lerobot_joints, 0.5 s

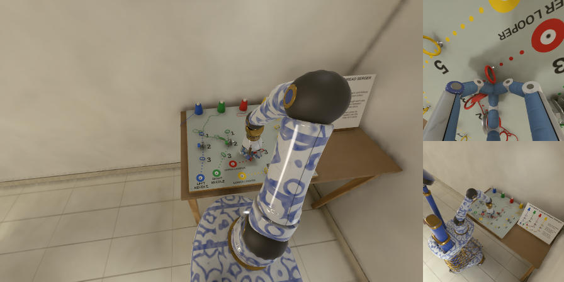R joints 25 24 15 123 -24 34 -23, 430 -110 794, 2 -13 -99, 84 53 -6, 0, tips 0 -8 133, 7 4 133, -7 4 133. Torso joints 438. Base. Head -6 51. Camera 15 142 1456, 62 -7 -78, -11 -99 0
{"j1.pos": 24.8, "j2.pos": 23.8, "j3.pos": 14.9, "j4.pos": 123.5, "j5.pos": -24.4, "j6.pos": 33.5, "j7.pos": -23.3, "grip.pos": 0, "thumb_x.pos": 0.0, "thumb_y.pos": -8.0, "thumb_z.pos": 132.9, "index_x.pos": 6.6, "index_y.pos": 3.9, "index_z.pos": 132.5, "middle_x.pos": -7.0, "middle_y.pos": 4.1, "middle_z.pos": 133.0, "t1.pos": 437.6, "forward.pos": 0.0, "left.pos": 0.0, "turn_left.pos": 0.0, "pan.pos": -6.5, "tilt.pos": 51.4}

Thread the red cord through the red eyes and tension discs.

{"j1.pos": 27.2, "j2.pos": 19.0, "j3.pos": 17.1, "j4.pos": 121.7, "j5.pos": -20.3, "j6.pos": 39.6, "j7.pos": -28.0, "grip.pos": 0, "thumb_x.pos": 0.0, "thumb_y.pos": -5.1, "thumb_z.pos": 130.7, "index_x.pos": 3.7, "index_y.pos": 1.9, "index_z.pos": 130.4, "middle_x.pos": -2.2, "middle_y.pos": 1.4, "middle_z.pos": 129.1, "t1.pos": 437.6, "forward.pos": 0.1, "left.pos": 0.0, "turn_left.pos": 0.0, "pan.pos": -6.4, "tilt.pos": 51.4}
